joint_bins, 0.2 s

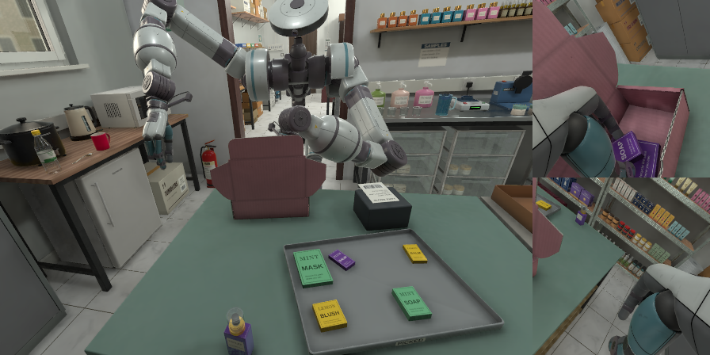R joints 16 133 -9 120 78 -18 58, 658 -451 170, 0 0 -100, 100 0 0, 16, tips 21 33 153, 23 83 155, 9 54 93. L joints 78 18 -51 113 36 -89 28, 677 -105 53, -1 0 -100, -81 59 1, 23, tips 22 -28 153, 22 -87 155, 9 -56 79. Torso joints 365. Base. Camera 1409 -10 479, -89 -12 -45, -10 99 -7

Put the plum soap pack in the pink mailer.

128 128 128 128 128 128 128 33 128 128 128 128 128 128 128 128 128 125 129 127 127 126 131 127 16 128 129 128 128 127 128 128 128 128 128 128 128 128
